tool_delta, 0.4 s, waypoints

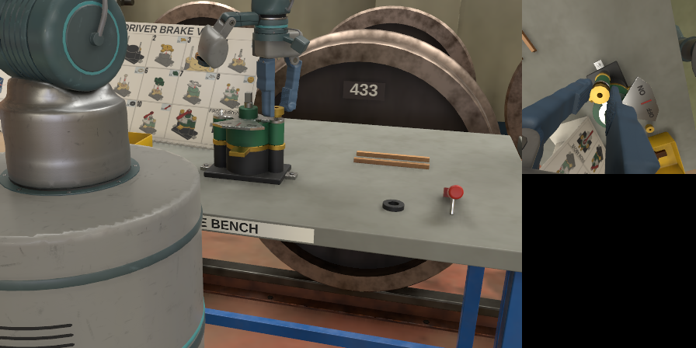R 21 260 1111, 1 100 -1, -86 0 -52, 28. Camera 1251, 0 33 94, 100 -1 0

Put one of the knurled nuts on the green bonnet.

R488494500499499607488
